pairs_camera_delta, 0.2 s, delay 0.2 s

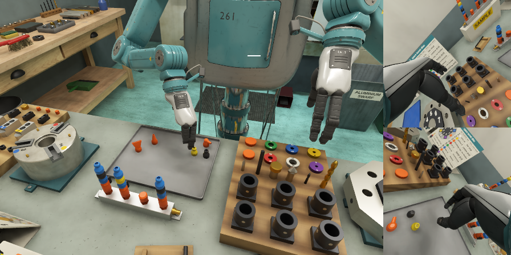R -10 34 632, 2 78 63, 23 61 -76, 17, tips 15 24 124, 16 70 125, 6 43 74. L 251 -20 465, 2 77 63, 28 -61 74, 96, tips 15 12 123, 21 -106 124, 4 -106 125. Base. Camera 533, -2 -77 -63

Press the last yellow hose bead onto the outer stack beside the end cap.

R: position x=+17 y=+12 z=+64 rotation rx=+0.2 ry=-0.1 rz=-0.1 thumb thumb_x=+0 thumb_y=+0 thumb_z=+0 index index_x=+0 index_y=-1 index_z=+0 middle middle_x=+0 middle_y=+0 middle_z=+0 | L: position x=+0 y=+0 z=+0
